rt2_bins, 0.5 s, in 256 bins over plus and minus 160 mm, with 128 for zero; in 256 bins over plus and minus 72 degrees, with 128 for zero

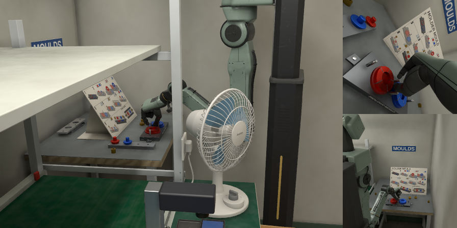R 517 -92 852, 18 -38 -91, 98 13 14, 6, tips 19 38 149, 21 74 150, 8 52 85, -13 48 78. Base. Camera -149 1437 1371, 33 -90 -27, -94 -33 -3

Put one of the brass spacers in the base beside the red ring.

0 131 139 162 130 129 129 215 128 122 128 127 135 128 128 129 130 128 128 128 128 128 128
